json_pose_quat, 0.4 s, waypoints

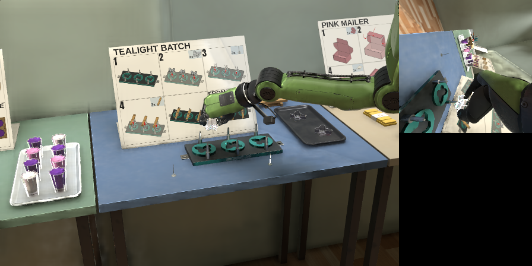R 537 -312 94, 40 -55 -73, 86 49 11, 16, tips 15 25 124, 15 67 125, 6 43 69, -10 41 61. Base. Camera 204 845 648, 27 -86 -44, -96 -29 -3
{"arm": {"position": [0.537, -0.312, 0.094], "rotation": [0.339, 0.484, 0.794, -0.140], "gripper": 0.016, "thumb": [0.015, 0.025, 0.124], "index": [0.015, 0.067, 0.125], "middle": [0.006, 0.043, 0.069], "ring": [-0.010, 0.041, 0.061]}, "base": [0.000, 0.000, 0.000]}

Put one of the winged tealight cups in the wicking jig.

{"arm": {"position": [0.554, -0.288, 0.051], "rotation": [0.284, 0.469, 0.818, -0.171], "gripper": 0.001, "thumb": [0.016, 0.029, 0.124], "index": [0.016, 0.061, 0.124], "middle": [0.006, 0.043, 0.070]}}
